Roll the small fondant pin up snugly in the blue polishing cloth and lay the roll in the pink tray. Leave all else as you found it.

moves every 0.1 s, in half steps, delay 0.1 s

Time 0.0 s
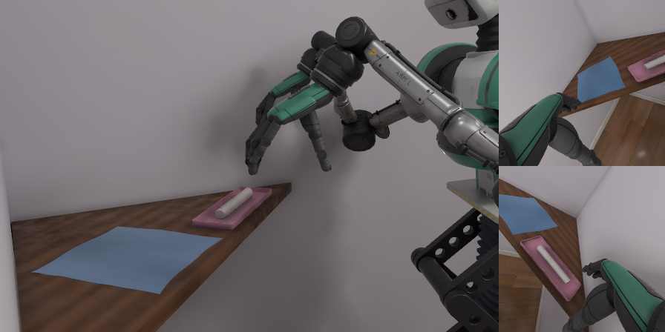C512 R522541560500600500400500503096t515488623i521606624m504606625r487607622l472604602e581553610 L516544450500600499600500497096t515512623i521394624m504394625r488393622l472396602e589540395

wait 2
Ri501500500r500489501l500498501
Ri502500500m501500500r500458494l502476507
Rm502500500r502437467l506446496
Rm502500500r503451448l507440467
Ri501500500l505464455
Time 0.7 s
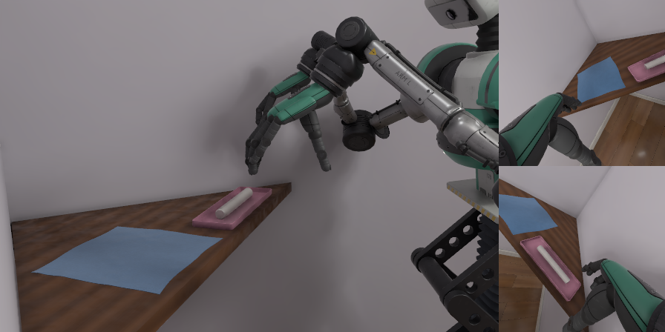C512 R522541560500600500400500503096t515488623i523605624m505606625r488560612l475574609e581553610 L516544450500600500600500497096t515512623i521394624m504394625r488393622l472396602e589540395

Rl501491466
Rl500501485
Ri500498501r500501495
R490510492500502500500t500506501i500491501m500494500e501494504
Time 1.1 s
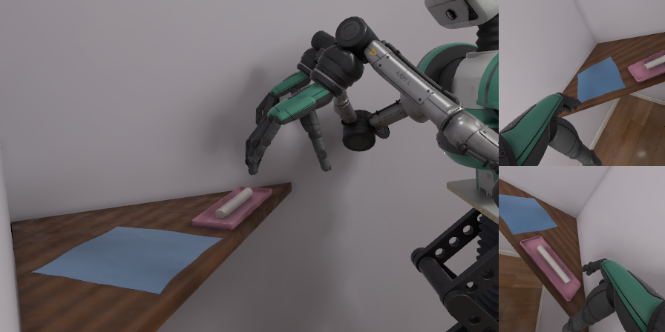C512 R523541560500600500400500503096t515488623i524605624m506606625r490539570l479538562e581553610 L516544450500600500600500497096t515512623i521394624m504394625r487393622l472396602e589540395

R472526482500508500500t500511501i500486501m500488500e498482512
R461538477500512500500t500512501i500488500m500488500e494474513
R458544475500512500500t500512500i500490500m500488500e491474509
R456544475500512500500t500512500i500489500m500488500e486484497
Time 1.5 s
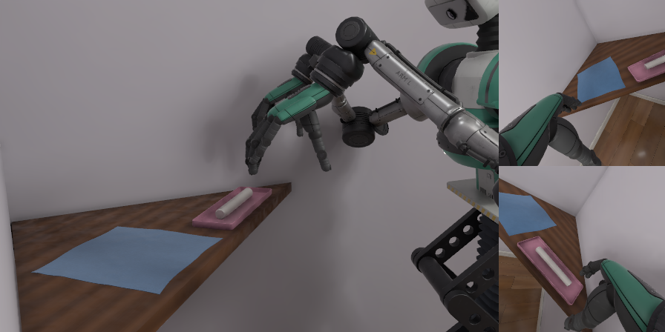C512 R517547556500600500400500509077t515500624i524590626m506594625r490540566l479539560e579549612 L516544450500600499600500497096t515512623i521394624m504394625r488393622l472396602e589540395

R456542475499512502500t500512500i500496500m500488500e484498484
R458542473499512502500t500505500i500496500m500495500
R459542471500512500500t500504500i500497500m500497500
R458542473500512500500t500507499i500495499m500497499r500500499l500501499
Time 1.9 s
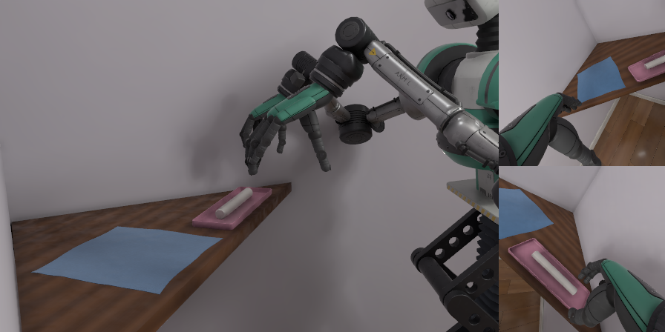C512 R509555552500600500401500516056t515511624i524583626m506582625r490540566l479539560e577549609 L516544450500600499600500497096t515512623i521394624m504394625r488393622l472396602e589540395

R456542473499512502500t500501500i500499500m500498500r500501500
R458542473499512502500t500506500i500497500m500496500r500500499
R458542473500512500500t500498500i500501500m500501500r500500501
R458542475502512501500t500498500m500501500
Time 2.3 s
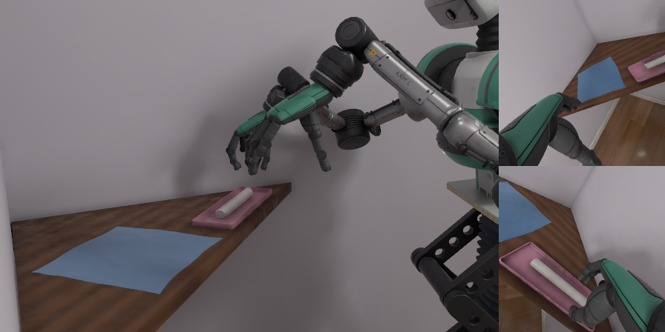C512 R500564546500600500403500525049t515515624i524579625m506579625r490540566l478539559e573551601 L516544450500600499600500497096t515512623i521394624m504394625r488393622l472396602e589540395

R458542473501512503500
R469532479499508502500
hold
L502498501
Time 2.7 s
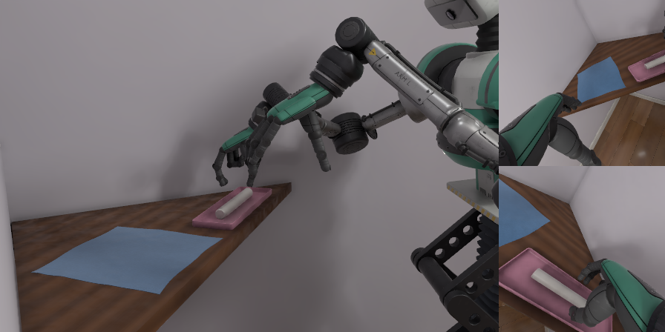C512 R491572541500600500405500533051t515514624i524580625m506580625r490540567l478539559e569553593 L516544450500600499600500497096t515512623i521394624m504394625r487393622l472396602e589540395

R501498503
hold
hold
Li501500500r500511501l500502501
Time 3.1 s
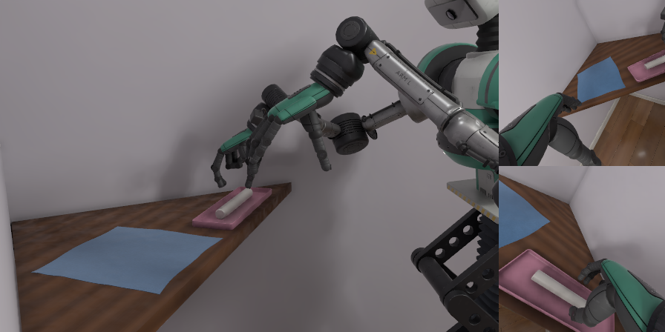C512 R491572541500600500405500533051t515514624i524580625m506580625r490540567l478539559e569553593 L516544450500600500600500497096t515512623i521394624m504394625r487393622l472396602e589540395

Li502500500m501500500r500542494l502524507
Li502500500m502500500r502563467l506554496
Lr503549448l507560468
Ll504536455
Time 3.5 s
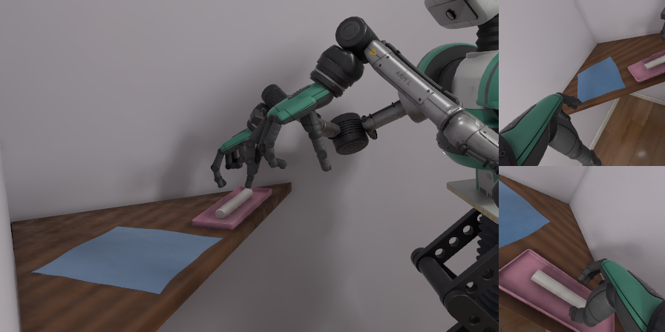C512 R491572541500600500405500533051t515514624i524580625m506580625r490540567l478539559e569553593 L516544450500600500600500497096t515512623i523395624m505394625r489452601l476440605e589540395

Ll501509466
Ll500499487
Rt500501500 Lr500499495l501500495
R501516498r500500499 Ll501500497
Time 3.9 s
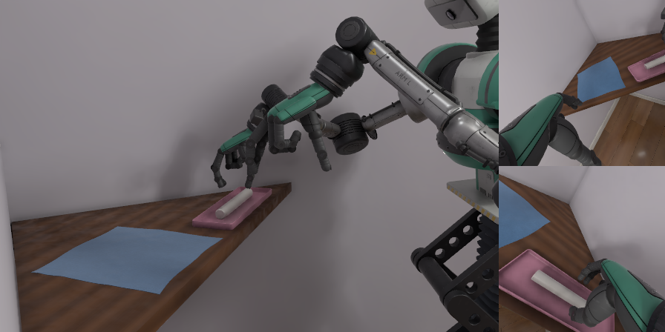C512 R491572541500600500405500533051t515514624i524580625m506580625r490540567l478539559e569553593 L516544450500600500600500497096t515512623i523394624m506394625r490461569l479462562e589540395

R501542498t501510499i500495500m500495499r500500498l500500499
R501554498500498500500t500503500i500497500m500497500r500500499l501500500
R500546500t500507500i500496500m500496500
R502536501t499498501i500499500m500500501r500500501
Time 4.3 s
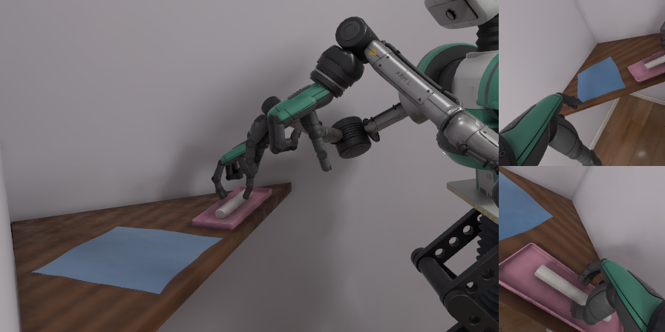C512 R491580541500600500405500532042t515519624i524577625m506577625r490540565l479539559e571555594 L516544450500600500600500497096t515512623i523394624m506394625r490460566l479461560e589540395

R502532501
R502522501
hold
R500512500t500498500
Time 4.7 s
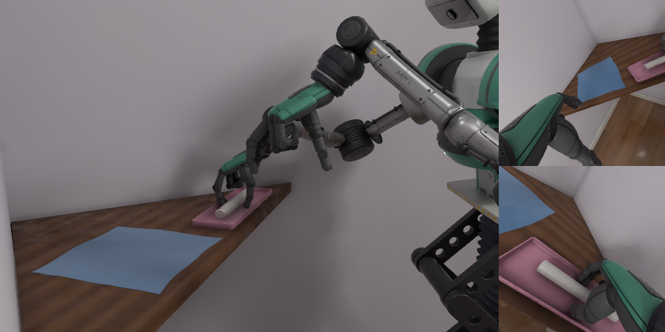C512 R491585541499600500405499532042t515519625i524576625m506576625r490540566l479539559e573557594 L516543450500600500600500497096t515512623i523394624m506394625r490460566l479461560e589540395

hold
Rt500499500m501499500 Li500502501
R500508500t500505500i500495500m500495500e497494503 L492514499500502500500t500494501i500509501m500506500
R500500500 L481536500500508500500t500489501i500514501m500512500
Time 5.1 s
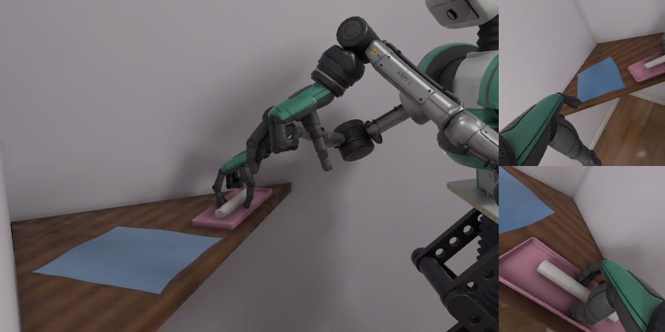C512 R491585541499600500405499532042t515519624i524576625m506576625r490540566l479539559e573557594 L516544450500600500600500497096t515512623i523396625m506394625r490460566l479461560e589540395

R500498500i500495500m500495500 L473554499500510500500t500488501i501512500m500512500
Rt500505500i500495500m500495500 L473558499500512500500t500488500i501510500m500512500
Rt500505500i500495500m500495500 L475558498500512500500t500488500i500511500m500512500
Ri500495500m500495500 L475558498500512500500t500487500i500511500m500512500
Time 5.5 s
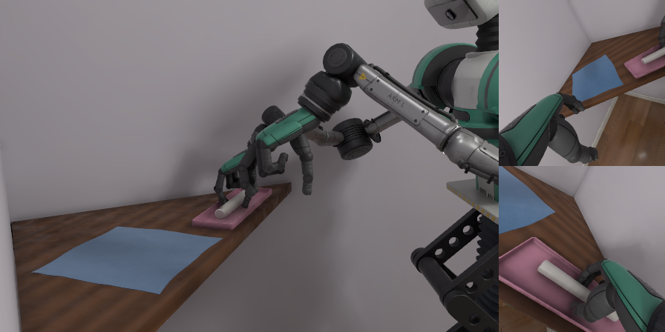C512 R491585541500600500405500532030t515524625i524568625m506569625r490540566l479539559e572556594 L511555450500600499599500489070t515496624i524413626m506410625r490460566l479461560e592542395

Rt500505500i500495500m500495500 L475558500502510501500t500488500i500511500m500512500
Rt500505500i500495500m500495500 L475556500502510501500t500490500i500505500m500505500
Rt500501500i500497500m500495500 L473558499500510500500t500497500i500504500m500505500
Rt501506498i500498499m500498499 L473558499500512500500t500498500m500504500
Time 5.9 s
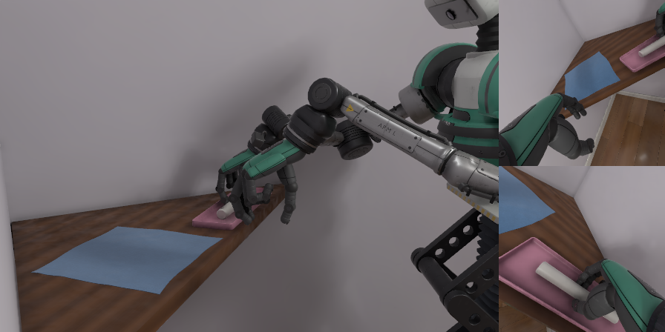C512 R491584541500600500405500532021t515527625i524564626m506564626r490540566l479539559e572556594 L506567450500600500598500481044t515482624i524424626m506422625r490460566l479461560e593546396

Rt501513496i499496498m500496497r500500497l500500498 L481542500t500498500i500503500m500503500
Rt502519494i499493497m500494496 L492518499t500491499i499505499m500504499r500500498l500499498
R500482500m500492497r500500497l500500497 Lt500498500i500501500m500501500r499500500l500499500
R500456500i499492498r500500497 Lt500502500i500498500m501499500r500500501
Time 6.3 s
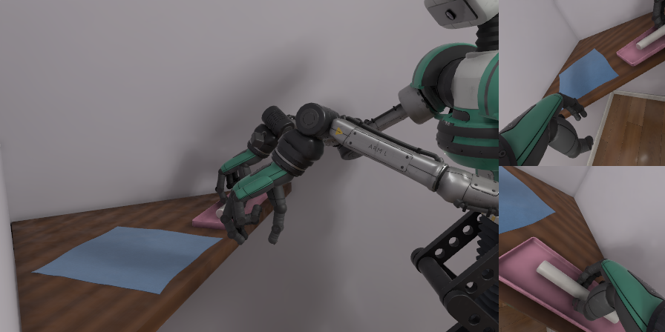C512 R491585541500600500405500532019t515529624i524563625m506563625r490540564l479540557e572556594 L502574450501600500597499477034t515477624i523429625m506427625r490460565l479461559e593549397

R500436500t501516496r500500497l501500498 Lr500500501l500500501
R500430500m499492497r500500497l501501498 L500500500500502500500t500502500m500499500
R501448498
R500474500i499492498m499492497r500500497l500500498 L500500500500500500500
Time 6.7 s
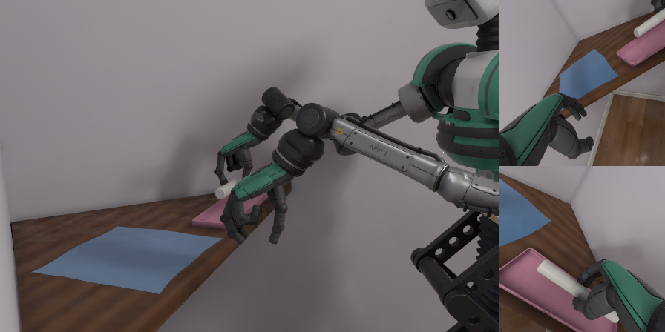C512 R491572541500600500405500532018t515530624i524563625m506563625r491540560l479540554e570553594 L502574450500600500597500476040t515481624i524426625m506425625r490460566l479461560e593549397

hold
Rr499501498l500500498
hold
B502503499
Rr500501499l500501499 B507510496
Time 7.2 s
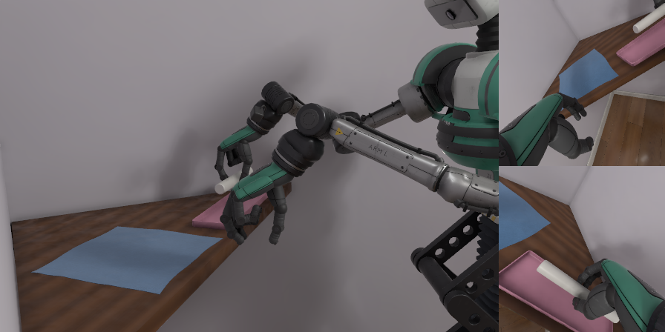C512 R491571541500600500405500532018t515530624i524563625m506563625r490541557l479540552e569552593 L502574450500600500597500477040t515481624i524426625m506425625r490460566l479461560e593549397

B514519492
B521529487
Rr500502499 B528537484
B533544481
